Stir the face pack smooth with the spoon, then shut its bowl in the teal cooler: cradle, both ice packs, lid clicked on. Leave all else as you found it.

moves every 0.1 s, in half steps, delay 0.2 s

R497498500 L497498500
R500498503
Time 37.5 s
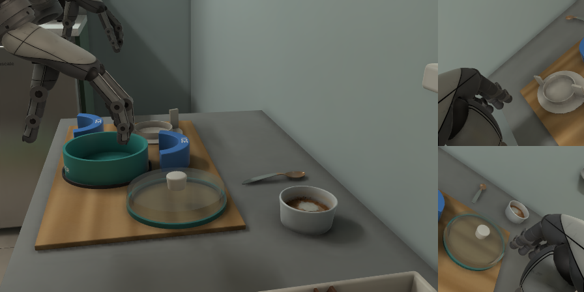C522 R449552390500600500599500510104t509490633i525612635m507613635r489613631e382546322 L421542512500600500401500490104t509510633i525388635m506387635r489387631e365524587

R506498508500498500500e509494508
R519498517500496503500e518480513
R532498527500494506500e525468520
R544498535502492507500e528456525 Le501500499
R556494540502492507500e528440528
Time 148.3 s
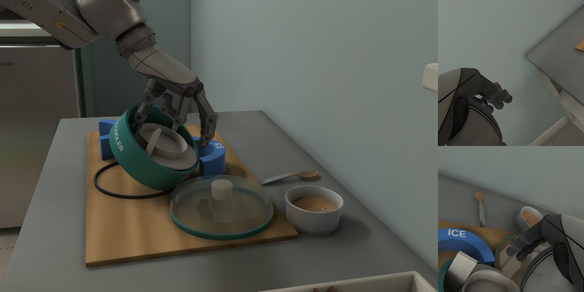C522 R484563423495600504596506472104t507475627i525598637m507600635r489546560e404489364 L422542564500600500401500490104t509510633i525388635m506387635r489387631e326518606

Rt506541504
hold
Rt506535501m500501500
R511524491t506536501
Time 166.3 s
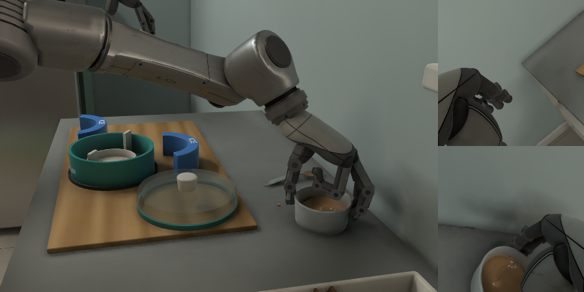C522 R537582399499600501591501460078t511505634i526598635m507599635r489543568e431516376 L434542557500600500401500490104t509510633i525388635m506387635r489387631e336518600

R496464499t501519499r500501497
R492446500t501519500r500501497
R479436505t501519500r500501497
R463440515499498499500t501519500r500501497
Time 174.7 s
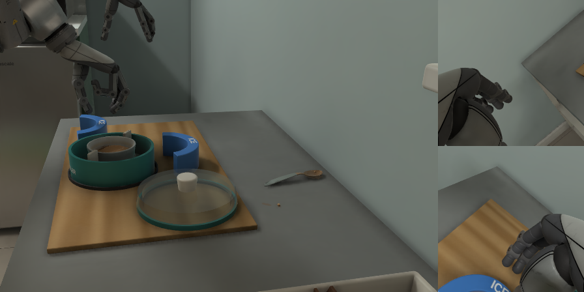C522 R434569478500600500595500530038t514524634i525578636m507579635r489543571e413478389 L434542557500600500401500490104t509510633i525388635m506387635r489387631e336518600

hold
R497504497
R498512496500502500500
R498526496
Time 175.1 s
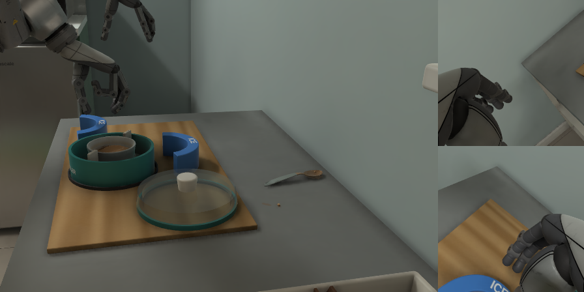C522 R434569478500600500595500530039t514523634i525579636m507579635r489543572e414478389 L434542557500600500401500490104t509510633i525388635m506387635r489387631e336518600

R497534497501502499500
R497528497e512516511
R497516497
R499506499
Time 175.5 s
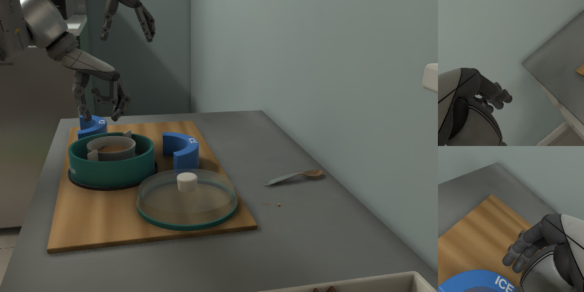C522 R434575477500600500596500529039t514523634i525579636m507579635r489543572e416481391 L434542557500600500401500490104t509510633i525388635m506387635r489387631e336518600

hold
R499498499
hold
hold
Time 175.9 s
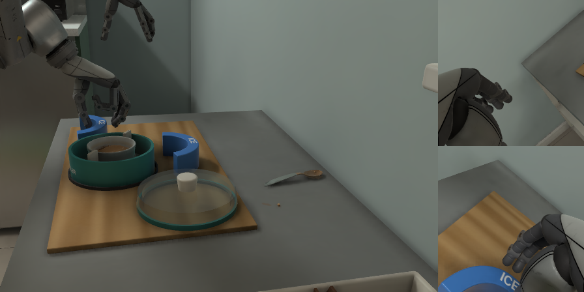C522 R434577477500600500596500529039t514523634i525579636m507579635r489543572e417482391 L434542557500600500401500490104t509510633i525388635m506387635r489387631e336518600

hold
Rt501505500i500496500m500496500
Rt501506500i500494500m500495500
Rt501506500i500494500m500495500
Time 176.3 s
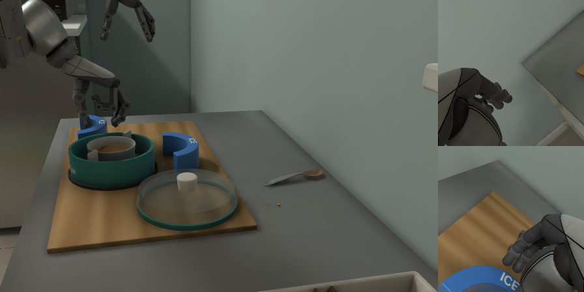C522 R434576477500600500596500529039t514523634i525579636m507579635r489543572e417482391 L434542557500600500401500490104t509510633i525388635m506387635r489387631e336518600

Rt501505500i500494500m500495500
Rt501504500i500494500m500495500
Rt501504500i500494500m500495500
Rt501504500i500494500m500495500
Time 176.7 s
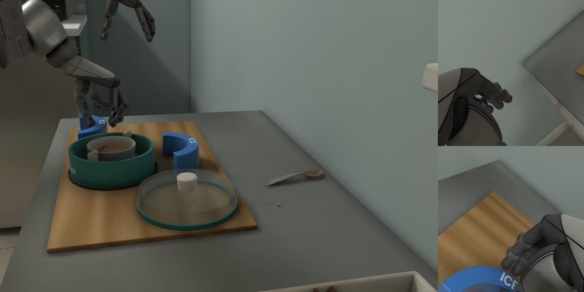C522 R434576477500600501596500529025t515530634i525571636m507572635r489543572e417482391 L434542557500600500401500490104t509510633i525388635m506387635r489387631e336518600

Rt501504500m500495500
Rt500500499i500499500m500495500
Rt501505499i500496499m500498499
Rt501512497i499493498m500496498r500501498
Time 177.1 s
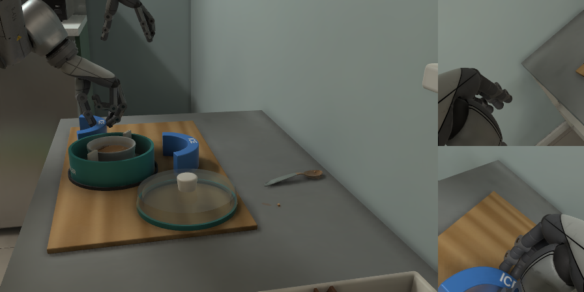C522 R434576477500600501596500529018t515532635i526566636m507567636r489543572e417482391 L434542557500600500401500490104t509510633i525388635m506387635r489387631e336518600

Rt502519495i499491497m499494497r500500497
R499492499t502520494i498490497m499493497r500500497
R499480499t502519494m499492497r500500497
R500458497t502519494i498489496r500500497
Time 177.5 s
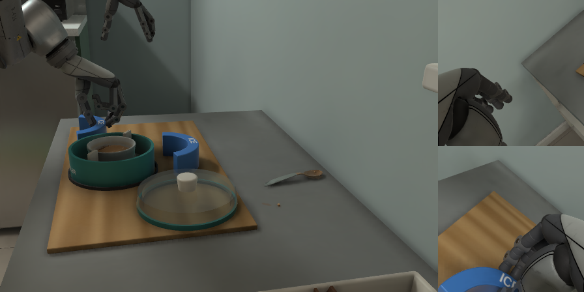C522 R434576477500600500596500529016t516534634i526565636m507566635r489543569e416481391 L434542557500600500401500490104t509510633i525388635m506387635r489387631e336518600

R498434496t502519494r500500497
R505426486500506500500t502519494r500501497
R515434468500512500500t502519494r500501497e467464470
R533454446500522500500t502519494r500501497e474474463
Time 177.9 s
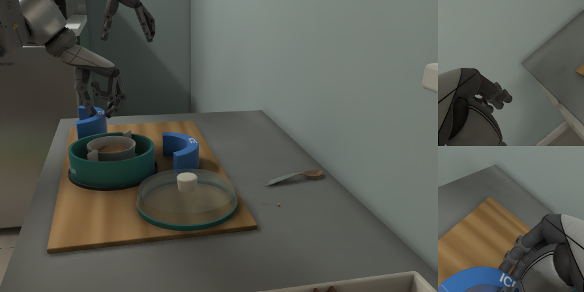C522 R434567477500600501596500528016t516534634i526565636m506566635r489543566e411475387 L434542557500600500401500490104t509510633i525388635m506387635r489387631e336518600

R546474425500530500500t502519494r500501497e484488456
R554488411499536501500t502519494e491498454
R555492407499538501500t502519494r500501498e493502454
R556494405499540499500t502519494r500501499e494504456
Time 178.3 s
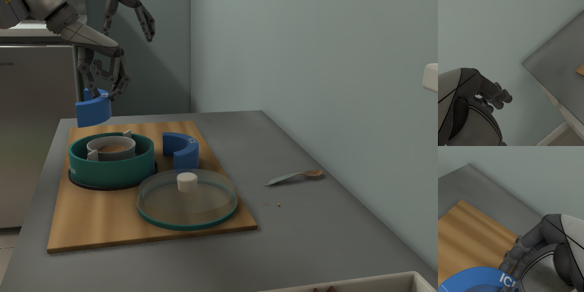C522 R442559465500600501599500511016t516534634i526565636m506566635r489545562e407472378 L434542557500600500401500490104t509510633i525388635m506387635r489387631e336518600

R556494405499540499500t501519494r500501499e494506459
R554496411499536499500t501519494e495508463
R550500418499534499500t501519494e498510469
R536504436499526499500t501519494e502510480
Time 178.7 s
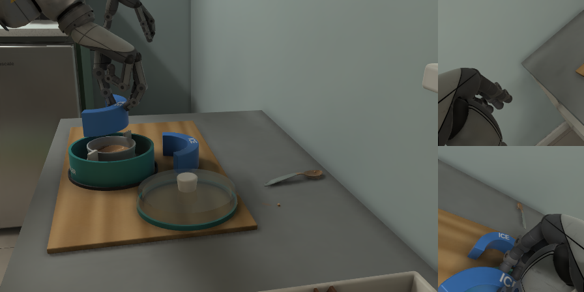C522 R454558446500600501599501483016t516534634i526565636m506566635r489546560e405473368 L434542557500600500401500490104t509510633i525388635m506387635r489387631e336518600

R522506458499516499500t501519494e504508493
R510504480499508499500t501519494
Rt501519494
Rt501519494
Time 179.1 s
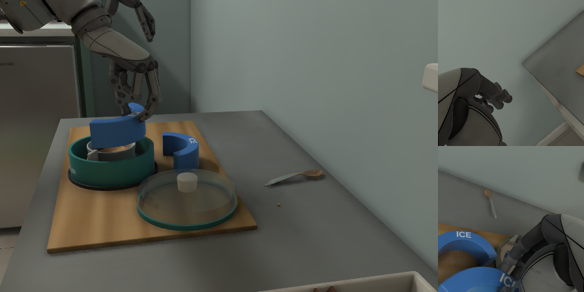C522 R461559434500600501595500467016t516534634i526565636m506566635r489546560e405474364 L434542557500600500401500490104t509510633i525388635m506387635r489387631e336518600

R499498499500500500500t501519494
Rt501519494
R499500499t501519494
R499500501500496500500t501519494
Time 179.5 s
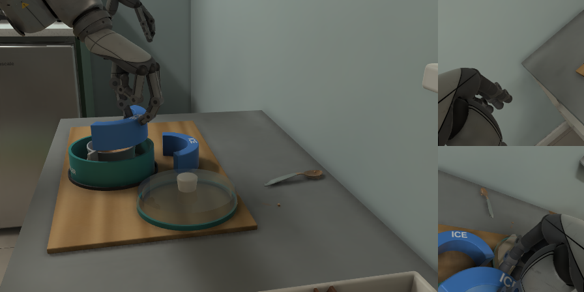C522 R461559434500600500594500467016t516534634i526565636m506566635r489546560e406474365 L434542557500600500401500490104t509510633i525388635m506387635r489387631e336518600

R499508501500494500500t501519494
R501518501500492500500t501519494
R501528501t501519494
R499536499t501519494
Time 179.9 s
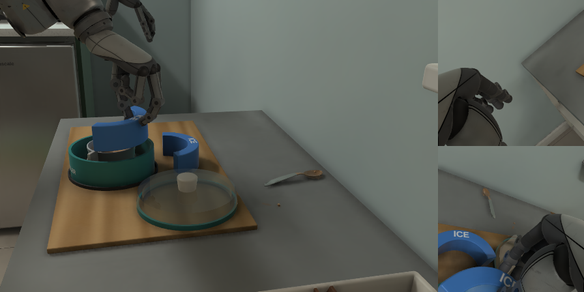C522 R461561434500600500595500469016t516534634i526565636m506566635r489546560e407475364 L434542557500600500401500490104t509510633i525388635m506387635r489387631e336518600

R499536499t501519494i498490497
R499532499t501519494
R497524497t501519494
R497514497t501519494
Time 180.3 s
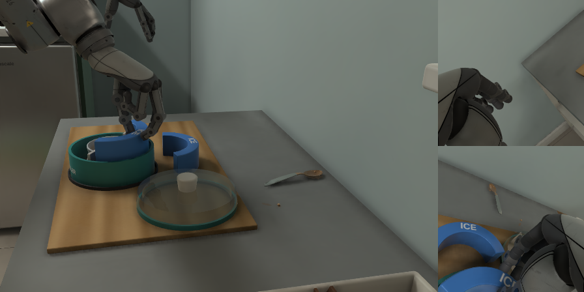C522 R462568435500600500596500471016t516534634i526565636m506566635r489546560e410479365 L434542557500600500401500490104t509510633i525388635m506387635r489387631e336518600

R497506497t501519494
R499502499t501519494
Rt501519494
Rt501519494
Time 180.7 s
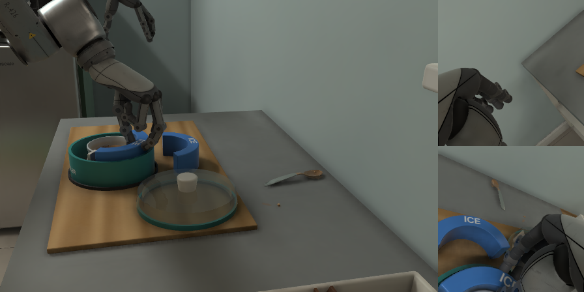C522 R462572435500600500596500471016t516534634i526566636m506566635r489546560e411481365 L434542557500600500401500490104t509510633i525388635m506387635r489387631e336518600

Rt500519494
Rt500510497i499494498m500496498
Rt500501500i500499500m500499500
Rt500499500i500501500m500501500
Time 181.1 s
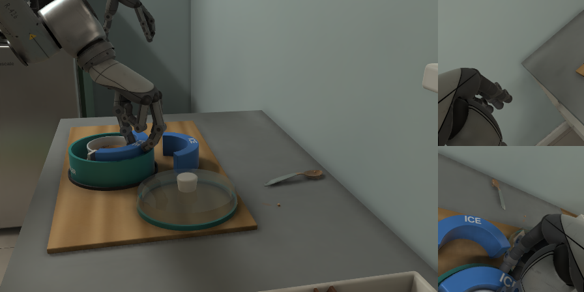C522 R462572435500600500596500471016t516534634i526566636m506566635r489546560e412481365 L434542557500600500401500490104t509510633i525388635m506387635r489387631e336518600

hold
Rt500500499i500501500m500501500
Rt500498500i500504500m500503500r500499502
Rt499495500i500507500m500506500r500499506
